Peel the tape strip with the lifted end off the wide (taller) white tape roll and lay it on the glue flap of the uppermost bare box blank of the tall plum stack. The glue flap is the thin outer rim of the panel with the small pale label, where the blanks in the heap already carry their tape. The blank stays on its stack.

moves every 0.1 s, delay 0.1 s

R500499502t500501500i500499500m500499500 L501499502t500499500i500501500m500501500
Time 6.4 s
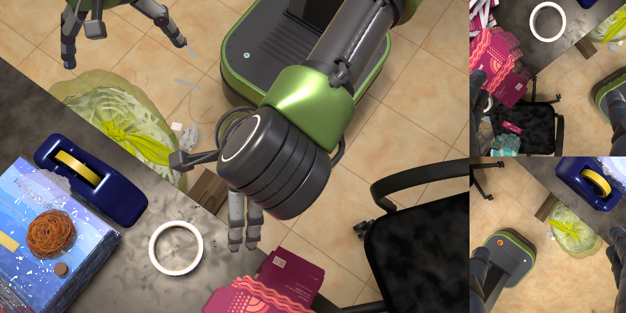C570 R463638333503599489401501484126t500425646i512574647m488574647e478591417 L501654288491599487485511598126t500575645i512426647m488426647e554584351

R502496497498504500500t500509500i500491500m500491500 L500495501499496500500t500491500i500509500m500509500
R504491489495511500500t500512500i500488500m500488500 L499489499498491501500t500488500i500512500m500512500
R506484477491522498500t500511500i500489500m500489500 L496480496496482502500t500489500i500511500m500511500
R509477465488533496500t500510499i500490499m500490499 L495471492495473503500t500489500i500511500m500511500
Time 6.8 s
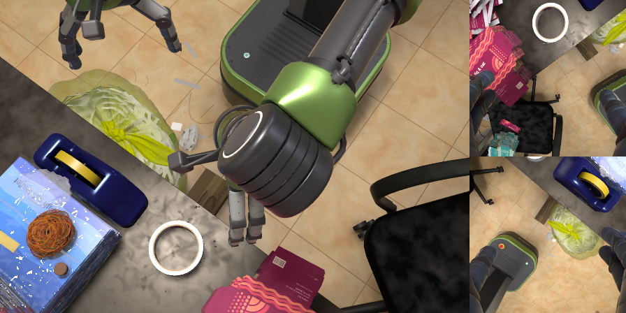C570 R464636330502599484400501494109t500436646i512562647m488562647e479592418 L500652287491598485477513596110t500564646i512437647m488437647e555586353

R511472457485540493500t500511500i500489500m500489500 L493464490495466504500t500489500i500511500m500511500
R512468452483543489500t500511500i500489500m500489500 L493461489497463505500t500489500i500511500m500511500
R512468451482544485500t500512500i500488500m500488500 L492459488499462507500t500489500i500511500m500511500
R512468451482543482500t500511500i500489500m500489500 L493459487500462509500t500489500i500511500m500511500
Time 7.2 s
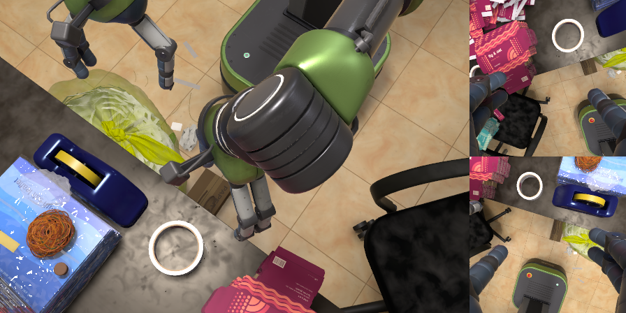C570 R467628315500595469407512536084t500449646i512550647m488550647e481594419 L498640283494597478442514580085t500551646i512450647m488450647e557590355

R511469451482542478500t500511500i500489500m500489500 L493458487502462511500t500489500i500511500m500511500
R511469451481540476500t500511500i500488500m500488500 L493458487504463513500t500489500i500511500m500511500
R511469452480539473500t500512500i500488500m500488500 L493459487506464515500t500489500i500512500m500512500
R511469453480537471500t500512500i500488500m500488500 L493459487508465516500t500488500i500512500m500512500
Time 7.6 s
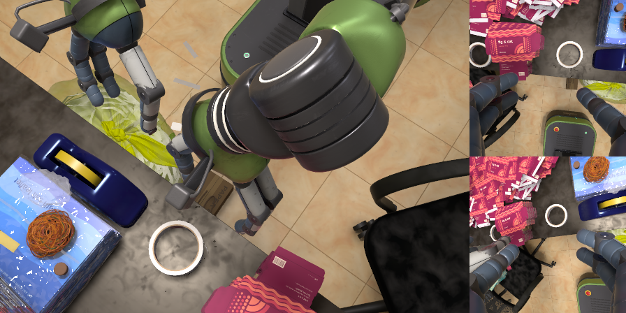C570 R471618299505587451437541566057t500462646i512536647m488536647e484595419 L496628278491597478414503551059t500538646i512463647m488463647e559591355

R510473459481532472500t500512500i500488500m500488500 L493463488509469516500t500488500i500512500m500512500
R507477466484526476500t500509500i500492500m500492500 L495468490508475515500t500487500i500513500m500513500
R506482473486521480500t500508498i500494499m500494499 L496474492507480513500t500487500i500513500m500513500
R505484476487518482500t500504500i500496500m500496500 L496477494507483512500
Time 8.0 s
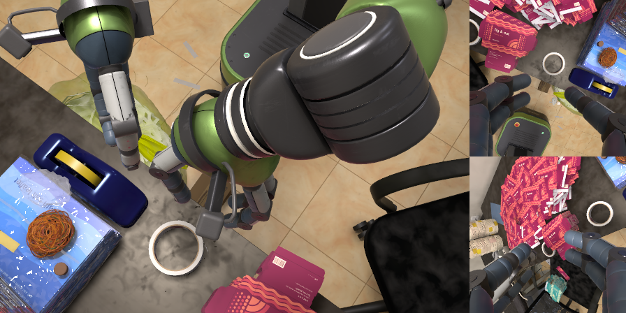C570 R474610285509573433477567570032t500475645i512525647m488525647e487595418 L494616274480596483403483520026t500522646i512479647m488479647e561590354

R504488483490513486500t500507498i500495499m500495499 L497482495505487509500t500492497i500506498m500506498
R503492490493508491500t500514496i500489497m500489497 Lt500495500i500504500m500504500
Rt500503499i500497499m500497499 Lt500492497i500506498m500506498
Rt500507498i500493498m500493498 Lt500486495i500511497m500511497
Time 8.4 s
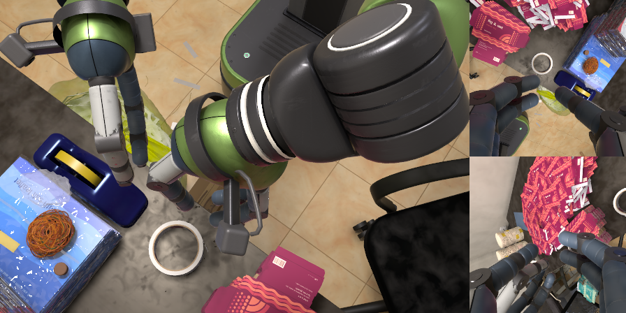C570 R475608281510567427491574567016t500484643i512517645m488517645e489595418 L493613273475596485403476510011t500513644i512485646m488485646e562590353

Rt500493503i500504502m500504502 L500498502t500498500i500502500m500502500
Lt500495499i500505499m500505499
Lt500508504i500496502m500496502
hold
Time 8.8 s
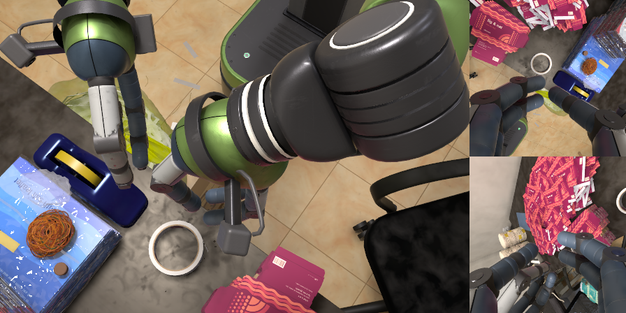C570 R475608281510567426491574566025t500479645i512521647m488521647e489595418 L493613273475596485403476510005t500511644i512489645m488489645e562590353

hold
R500498503t500499500 L500498503
R500497503
Li500499500m500499500
R500498503
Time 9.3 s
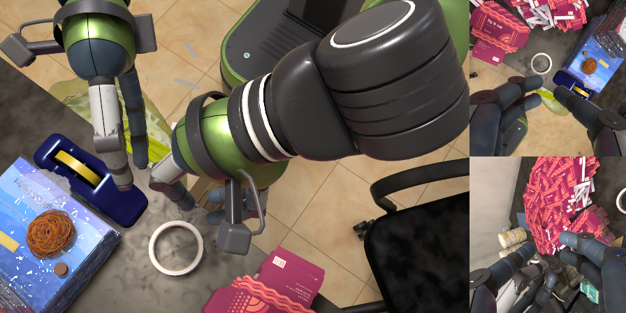C570 R475607281510567426491574566026t500478646i512521647m488521647e489595418 L493613273475596485403476510012t500515646i512486646m488486646e562590354

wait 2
L500499502
hold
R501500502 L500501502
R501504502e499504498 L500504502e499503498
R501509502e499509498 L500509502e499509498
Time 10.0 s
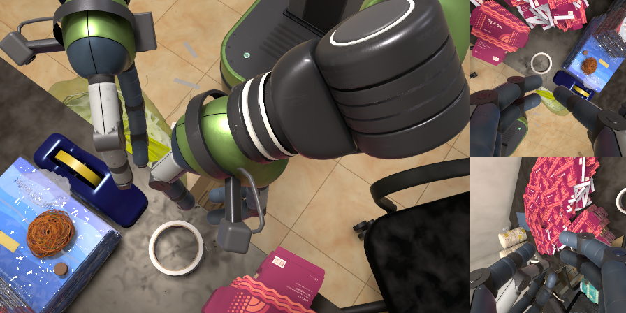C570 R475608282510567426491574566026t500478646i512521647m488521647e489595418 L493614273475596485403476510013t500515646i512486646m488486646e562591354

R500515502e499515498 L500515502e499515498
R500519502e499519498 L499519502e499519498
R499524501e499522498 L499524502e499523498
R500529502e499525498 L500529502e499526499
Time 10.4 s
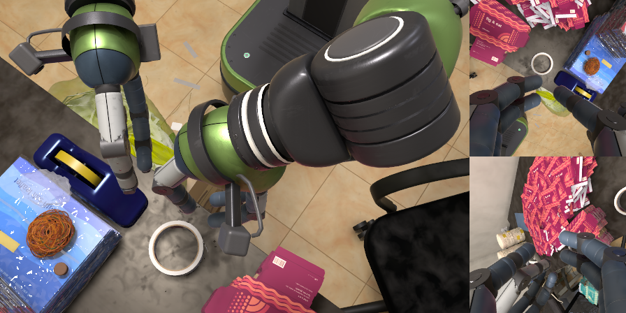C570 R475614282510567426491574566026t500478646i512521647m488521647e489601418 L493619274475596485403476510013t500515646i512486646m488486646e562597354

R500532502e499527499 L500533502e500527499
R500532502e499527499 L500533502e500527499
R500530502e499527498 L500530502e500527499
R500528502e499527498 L500528501e499527498
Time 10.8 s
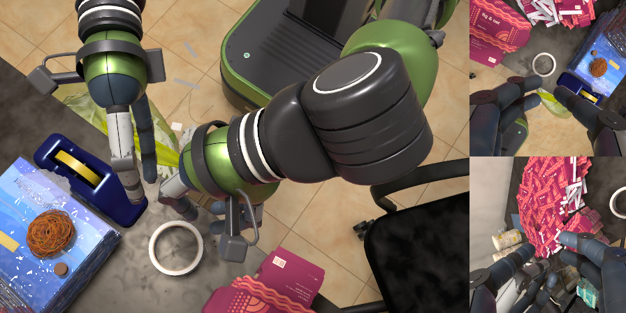C570 R475624282510567426491574566026t500478646i512521647m488521647e489610418 L493629274475596485403477510013t500515646i512486646m488486646e562606354

R500527502e499527498 L500527501e499527498
R500528502e499527498 L500527501e499527498
R500527502e499527498 L500526502e499526498
R500528502e499527498 L500527502e499527498
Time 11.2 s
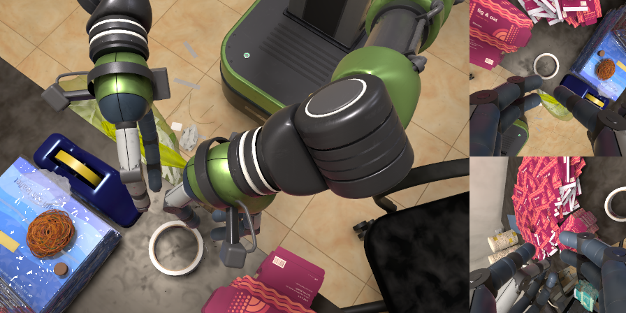C570 R475633282510567426491574566026t500478646i512521647m488521647e489619418 L493638274475596485403476510013t500515646i512486646m488486646e562615354

R500527502e499527498 L500527502e499527498
R500528502e499527498 L500528502e499527498
R500527502e499527498 L500528502e499527498
R500526501e499527498 L500527501e499527498
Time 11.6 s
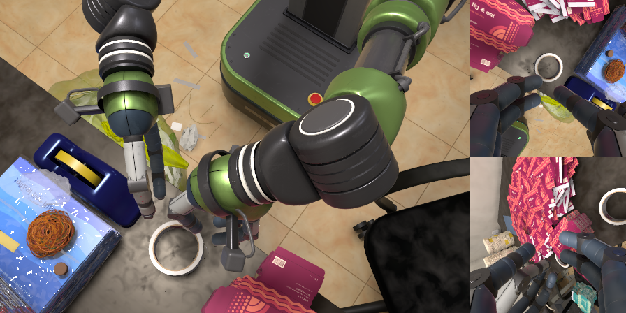C570 R475642282510567426491574566026t500478646i512521647m488521647e489628418 L493647274475596485403476510013t500515646i512486646m488486646e562624354

R500527501e499528498 L500528501e499527498
R500529501e499528498 L500529501e499528498
R500529502e499528498 L500529502e499528498
R500529502e499528499 L500529502e499528499
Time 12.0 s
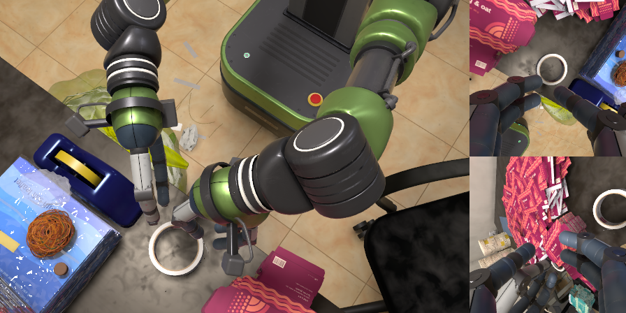C570 R475652282510567426491574566026t500478646i512521647m488521647e489637418 L493658274475596485403476510013t500515646i512486646m488486646e562633354

R500527502e499528499 L500528502e499527498
R500528502e499528498 L500528502e499527498
R500528502e499528498 L500528501e499527498
R500529502e499528498 L500528501e499527498
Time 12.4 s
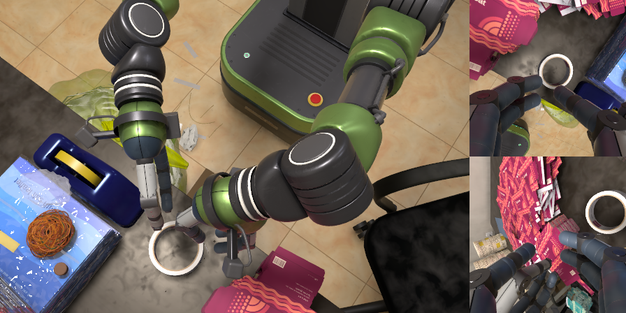C570 R475660282510567426491574566026t500478646i512521647m488521647e489646418 L493666274475596485403476510013t500515646i512486646m488486646e562642354

R500528502e499528498 L500528501e499527498
R500527502e499527498 L500527502e499527498
R500526501e499527498 L500526502e499527498
R501528501e499527498 L500528502e499527499
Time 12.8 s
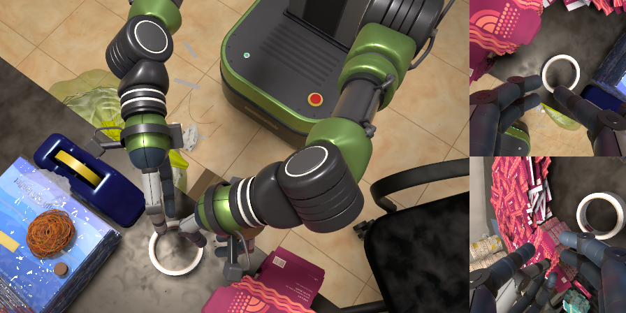C570 R475670282510567426491574566026t500478646i512521647m488521647e489655418 L493676274475596485403476510013t500515646i512486646m488486646e562651354

R501527501e499527498 L500528501e499527498
R500527502e499527499 L500528501e499527498
R500527502e499527499 L500527501e499527498
R500527502e499527499 L500526502e499527498
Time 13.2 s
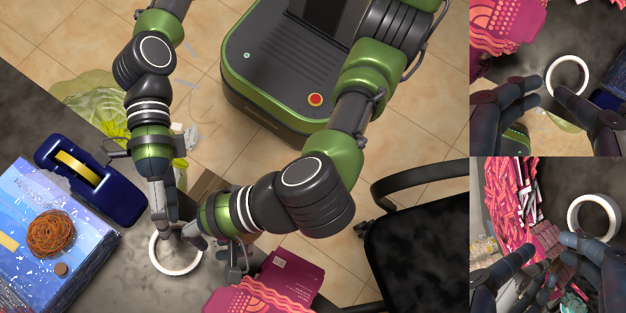C570 R475678282510567426491574566026t500478646i512521647m488521647e489664418 L493684274475596485403476510013t500515646i512486646m488486646e562660354

R500525502e499527498 L500524502e499526498
R500521501e499526498 L500521502e499525497
R500516501e499521498 L500516501e499520497
R500510501e499514498 L500511501e499513497
